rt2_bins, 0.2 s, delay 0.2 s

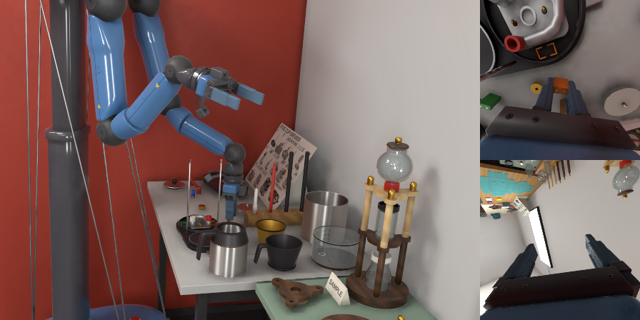R 509 -464 545, 85 -49 -21, 50 87 0, 94. L 449 44 45, 0 0 -100, 15 99 0, 27. Base. Camera 594 -1808 781, -7 96 -28, 99 9 7

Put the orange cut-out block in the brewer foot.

0 128 128 128 128 128 128 0 116 123 132 129 129 154 255 128 128 128
